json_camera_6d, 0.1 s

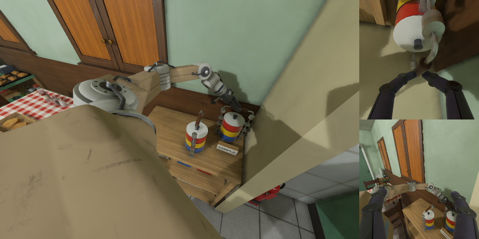R 220 -46 51, -46 -57 68, 89 -24 39, 126, tips 0 -74 146, 0 74 147. L 325 -67 686, 76 50 40, 12 -73 67, 10, tips 0 13 145, 0 -13 145. Base. Head 60 47. Camera 1488, 0 -69 -73
{"right": {"position": [0.220, -0.046, 0.051], "rotation": [0.061, -0.784, -0.618, 0.887, -0.242, 0.394], "gripper": 0.126, "thumb": [0.000, -0.074, 0.146], "index": [0.000, 0.074, 0.147]}, "left": {"position": [0.325, -0.067, 0.686], "rotation": [-0.633, 0.467, 0.618, 0.122, -0.728, 0.675], "gripper": 0.010, "thumb": [0.000, 0.013, 0.145], "index": [0.000, -0.013, 0.145]}, "base": [0.000, 0.000, 0.000], "head": [1.045, 0.816]}

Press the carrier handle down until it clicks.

{"right": {"position": [0.221, -0.047, 0.052], "rotation": [0.061, -0.784, -0.617, 0.887, -0.241, 0.394], "gripper": 0.126, "thumb": [0.000, -0.074, 0.146], "index": [0.000, 0.074, 0.147]}, "left": {"position": [0.325, -0.062, 0.690], "rotation": [-0.647, 0.462, 0.606, 0.116, -0.726, 0.677], "gripper": 0.000, "thumb": [0.000, 0.012, 0.144], "index": [0.000, -0.010, 0.144]}, "base": [0.000, 0.000, 0.000], "head": [1.043, 0.814]}
